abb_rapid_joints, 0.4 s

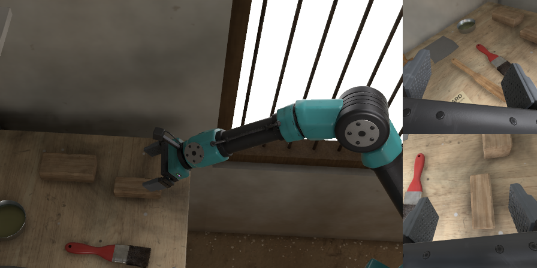R joints -17 40 92 30 2 127, 750 -39 1028, 68 46 -57, 55 -83 -1, 94. L joints -14 9 140 18 -48 126, 533 235 1116, 98 -8 -19, -15 -90 -41, 94. Camera 283 572 2360, 26 -49 -83, -85 -53 5
T_ROB_R: MoveAbsJ [-17.3,39.9,91.9,29.7,2.3,126.5], vmax, fine, tool0;
T_ROB_R: g_MoveTo 94.0;
T_ROB_L: MoveAbsJ [-13.8,9.0,139.8,17.6,-48.0,125.7], vmax, fine, tool0;
T_ROB_L: g_MoveTo 94.0;

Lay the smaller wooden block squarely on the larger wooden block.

T_ROB_R: MoveAbsJ [-16.0,45.0,91.1,28.2,-1.8,128.6], vmax, fine, tool0;
T_ROB_R: g_MoveTo 84.0;
